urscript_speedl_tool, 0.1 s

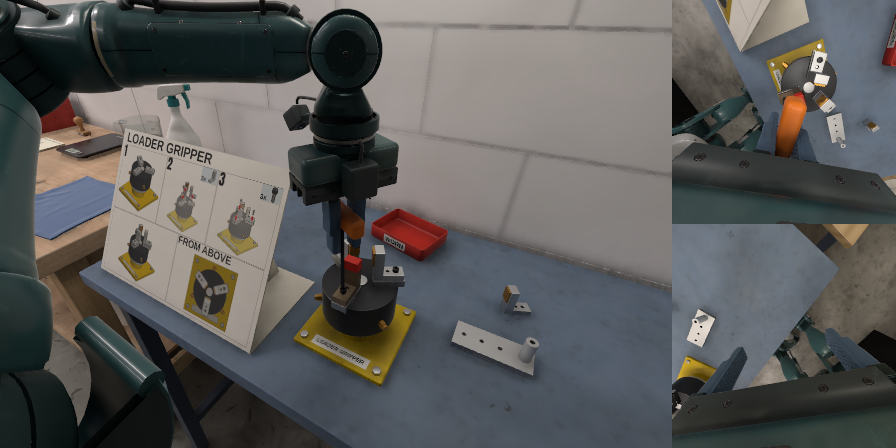R 328 251 77, 1 100 0, 31 0 -95, 110. L 10 238 328, 1 100 -1, 89 -1 45, 18. Base. Head 33 33. Camera 467, 0 55 84, 100 0 0

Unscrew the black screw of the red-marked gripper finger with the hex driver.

speedl(in_tool([0.000, 0.000, 0.000, 0.00, 0.00, 0.00]), a=5) # right
rq_move(0) # right
speedl(in_tool([0.006, -0.006, 0.000, 0.01, -0.02, 2.18]), a=5) # left
rq_move(254) # left
set_base([0.000, 0.000, 0.00])
set_head([0.00, 0.00])
